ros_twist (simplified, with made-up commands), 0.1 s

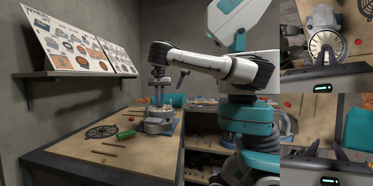R 428 -320 1064, 38 5 -93, 14 -99 0, 60. L 447 56 986, 0 0 -100, 99 17 0, 16. Base. Camera 154 806 1153, 50 -86 -11, -87 -50 -3

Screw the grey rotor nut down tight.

right_twist: {linear: {x: 0.000, y: 0.000, z: 0.000}, angular: {x: 0.00, y: 0.00, z: 0.00}}
right_gripper: {position: 0.060}
left_twist: {linear: {x: 0.000, y: 0.000, z: 0.000}, angular: {x: 0.00, y: 0.00, z: -2.25}}
left_gripper: {position: 0.000}
cmd_vel: {linear: {x: 0.000, y: 0.000}, angular: {z: 0.00}}
